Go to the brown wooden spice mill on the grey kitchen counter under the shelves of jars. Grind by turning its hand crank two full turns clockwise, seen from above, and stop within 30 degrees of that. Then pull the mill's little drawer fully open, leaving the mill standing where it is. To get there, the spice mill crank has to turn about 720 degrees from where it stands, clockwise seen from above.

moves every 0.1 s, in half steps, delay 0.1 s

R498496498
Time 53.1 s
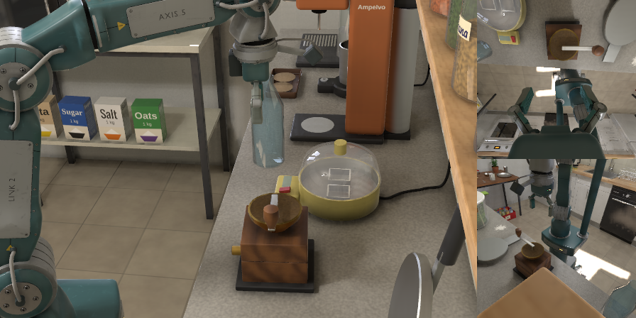C531 R499617477500600499496499400070

B495500500
B482500500
B468500501
B463500501
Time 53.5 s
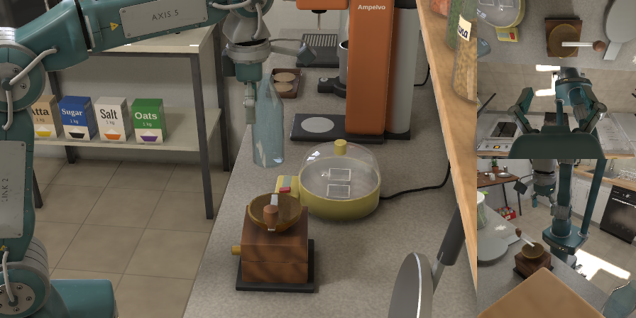C531 R491617477500600499496499400070

B469500500
B484500500
hold
hold
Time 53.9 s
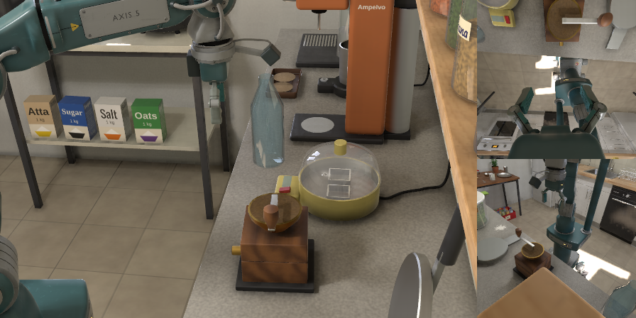C531 R483617478500600499496499400070

hold
hold
R505506480500500496488
R516516463501502490466
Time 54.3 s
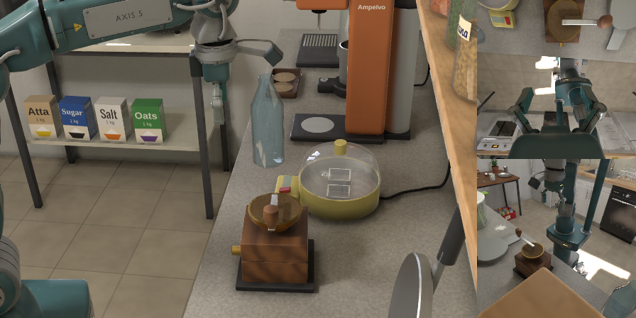C531 R484618476501600499496499400068

R524526445499504486500
R530532436499504484460
R535538424499504482470
R537540420499504480475
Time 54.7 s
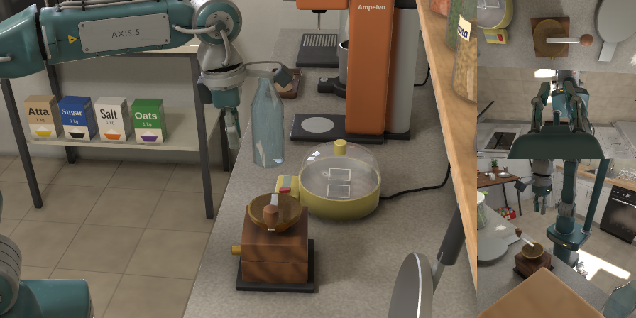C531 R491625463512599498493499400010

R533536428499504480500
R528528440499504484500
R519520455499504488500
R512514469499502490500
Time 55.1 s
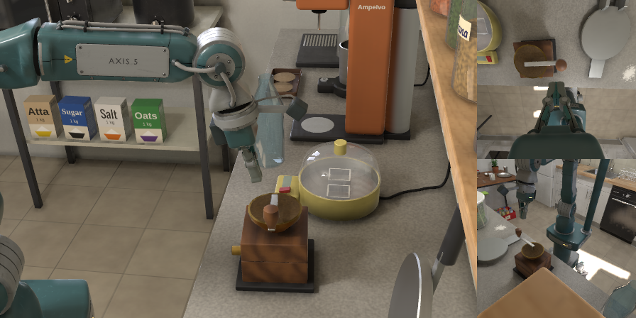C531 R498633450523597498490500401000

R505504482
hold
hold
hold
hold
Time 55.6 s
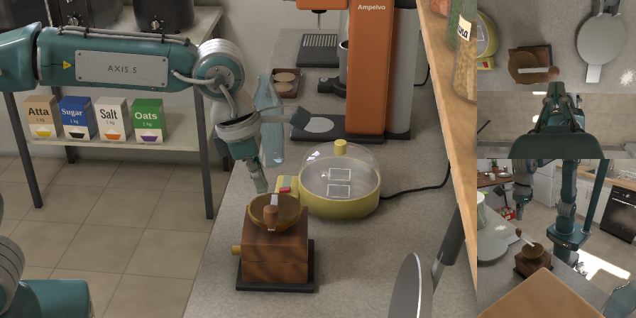C531 R498634448526597497490500401000

hold
R496494498
hold
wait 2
R518504497
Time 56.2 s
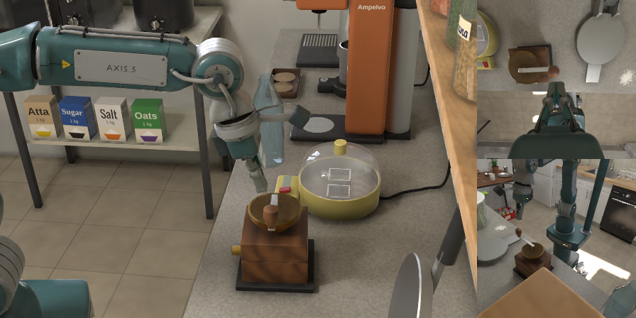C531 R498633448526597497490500401000

R542512497502500500500
R556522496
R556532496
R536550494
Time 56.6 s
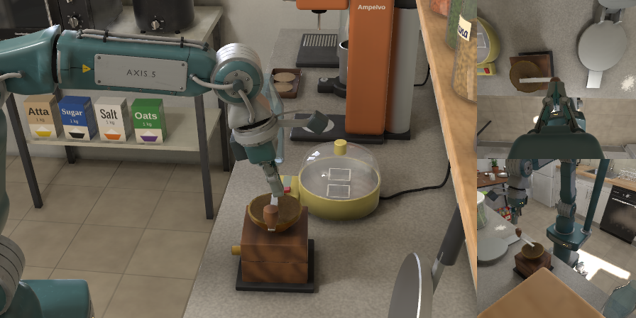C531 R508637447525597498490500401000

R510562495
R484548493
R465526490
R451506489
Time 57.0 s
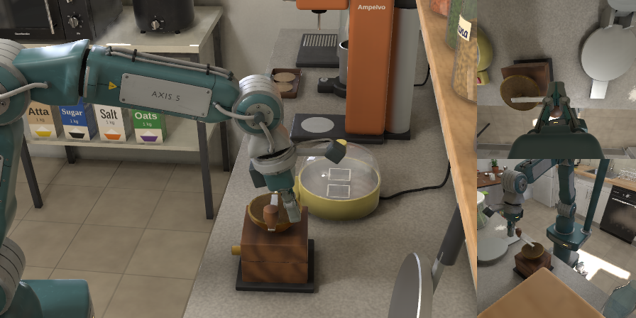C531 R509649446525597498490500401000

R442500494
R432496506
R425496517
R421496537
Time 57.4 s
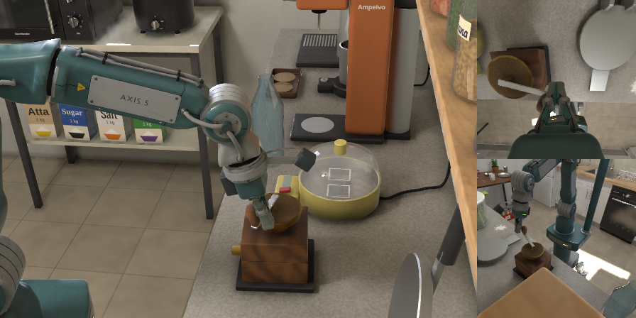C531 R496650447526597498490501401000

R422498559
R437496576
R456496587
R480496595
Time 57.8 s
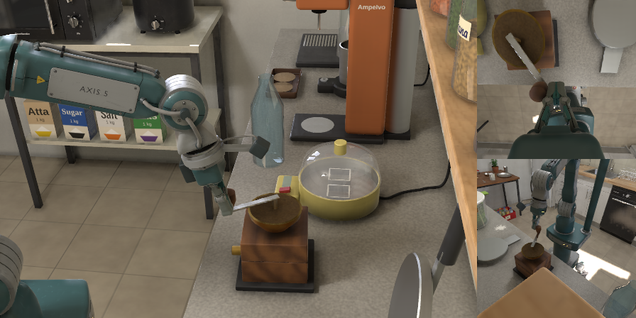C531 R482650461526596497490500401000

R500496598
R522498594
R543498587
R561496574
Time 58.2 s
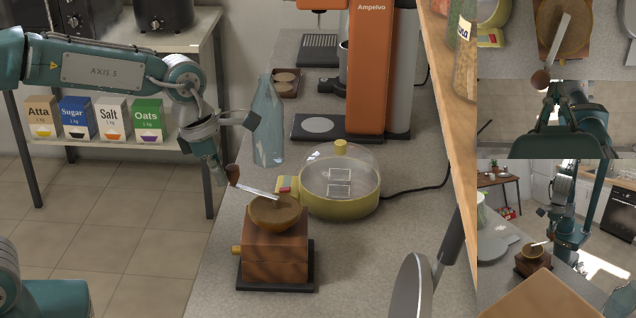C531 R484650482526597497490500401000

R574496561
R588498540
R593498518
R597496492
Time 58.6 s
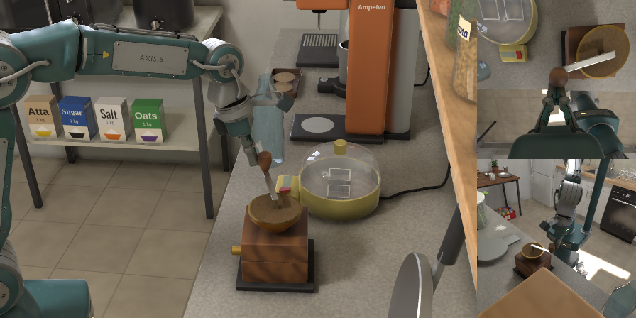C531 R501650494525597497490500401000

R594496472
R583496449
R568498432
R551496415
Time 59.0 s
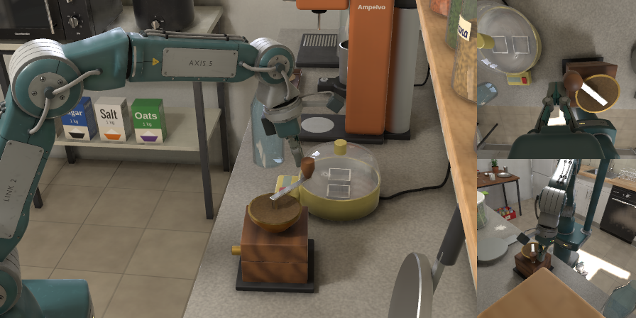C531 R521650487525597498490500401000

R532496406
R508496400
R488496399
R466496406
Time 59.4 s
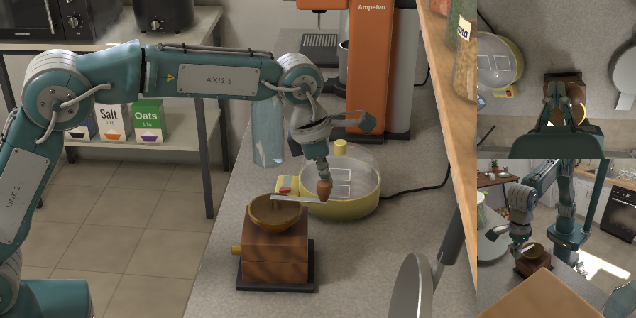C531 R527650466526597498490501401000

R447498412
R430498427
R415496443
R406496464
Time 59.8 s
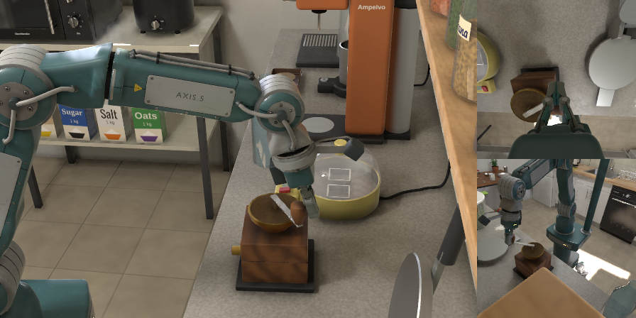C531 R514650449526597498490501401000

R401496486
R401498510
R406496532
R418496555
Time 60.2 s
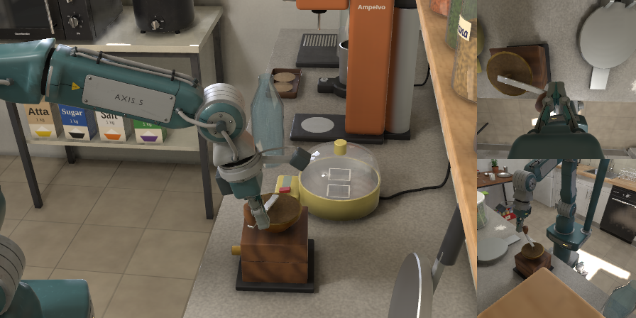C531 R493650448526597498490501401000

R431496572
R451498585
R472498592
R496496598
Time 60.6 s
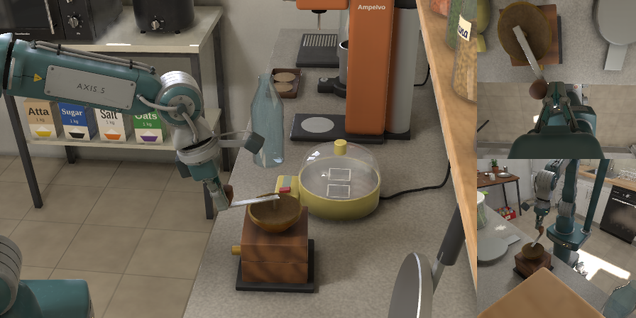C531 R481650464526596497490500401000

R516496597
R536498590
R555498578
R572496563
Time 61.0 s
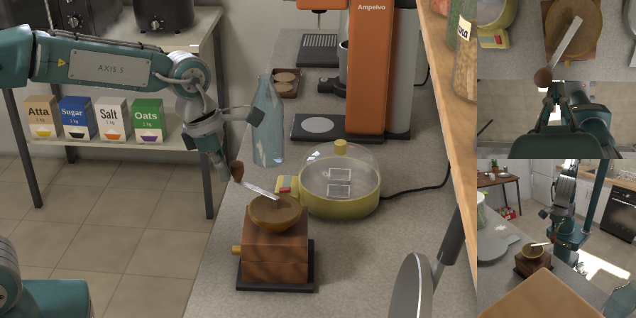C531 R486650485526597497490500401000

R585496545
R593496524
R596498502
R594498478
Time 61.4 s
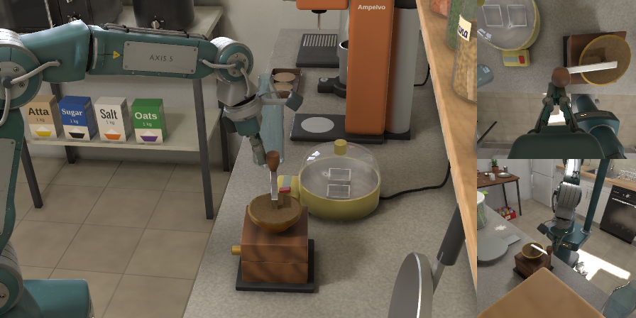C531 R505650494525597497490500401000

R587496457
R572496434
R557496419
R536496408
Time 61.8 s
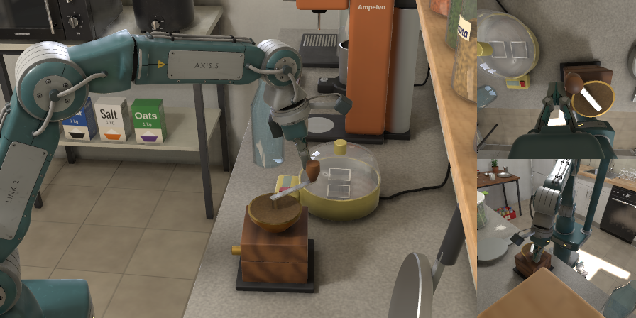C531 R525650481525597498490500401000

R516498401
R494496399
R474496402
R453496413
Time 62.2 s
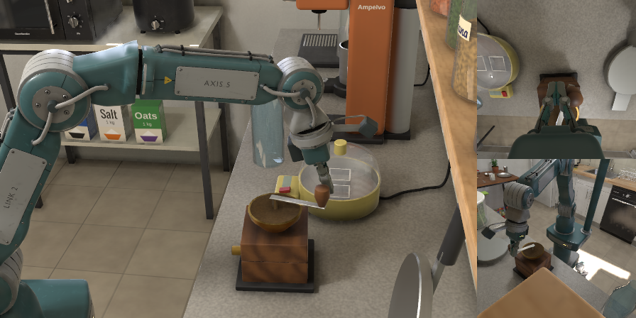C531 R526650463526597498490501401000

R439498424
R435498444
R440496462
R451496477
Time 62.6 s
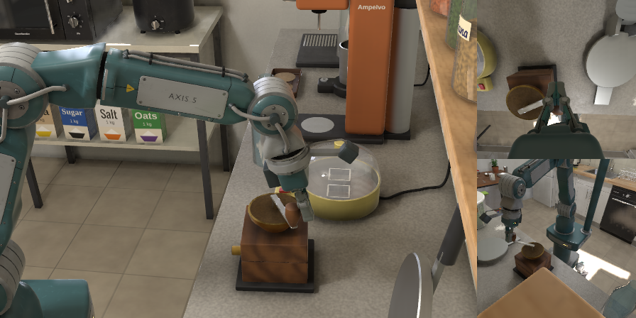C531 R513650448526597498490501401000

R465498488
R480498495
hold
hold
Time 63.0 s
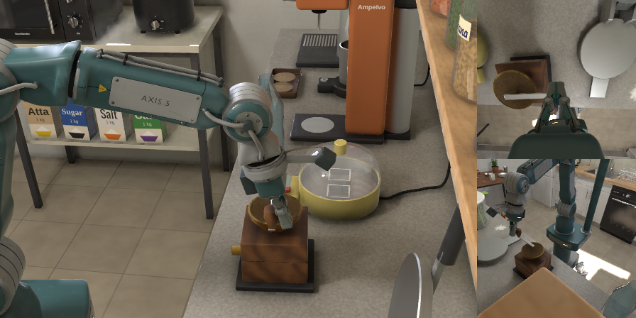C531 R508650446526597498490501401000

hold
R500474498
R504450500
R500430506500500498500
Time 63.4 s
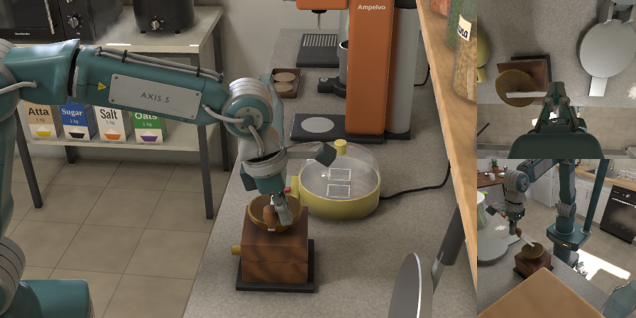C531 R508645446526597498490501401000

R489426517498500496500
R460452538498500494500
R430486556500500494510
R418508563501500492507
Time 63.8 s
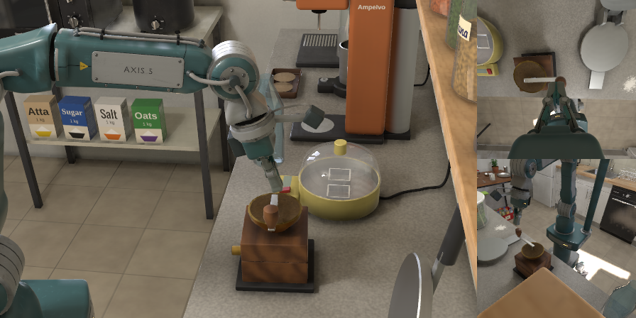C531 R500635454529596497490500401000

R416518565501500492514
R416522563498500494500
R420528559500500494520
R437552546500500494500
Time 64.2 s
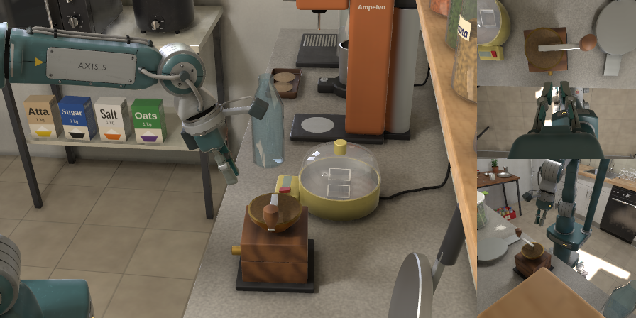C531 R482641468535594496490500401022

R458576531500500494512
R483592515500500494500
R500596502500500494505
R504586496500500496500
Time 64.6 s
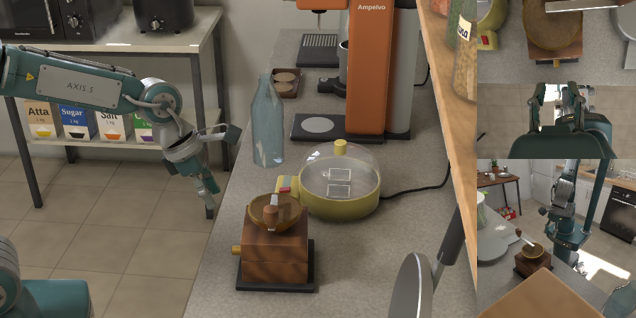C531 R478661473540592496490500401036

R502570496500500496500
R502550496
R502534498500500498500
R500516498
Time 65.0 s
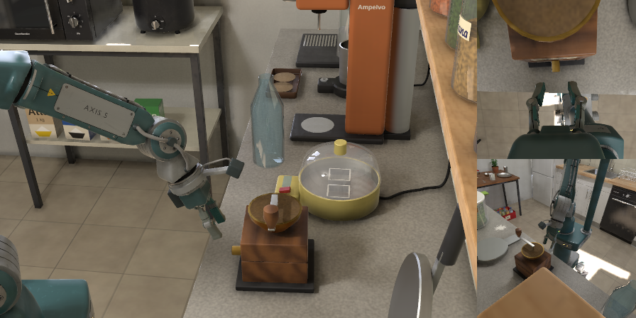C531 R479673473542591496489500401036

hold
hold
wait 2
R500496496
hold
